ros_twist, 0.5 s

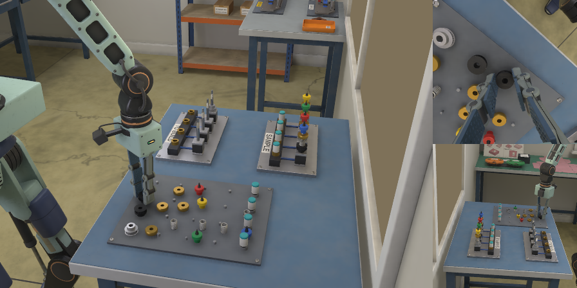R 429 37 22, 0 0 -100, -87 49 0, 26. Base. Camera 863 -750 673, -27 82 -51, 95 31 0

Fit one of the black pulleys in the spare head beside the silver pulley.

twist: {linear: {x: 0.011, y: 0.128, z: 0.121}, angular: {x: 0.01, y: 0.00, z: -0.47}}
gripper: {position: 0.020}
cmd_vel: {linear: {x: 0.000, y: 0.000}, angular: {z: 0.000}}
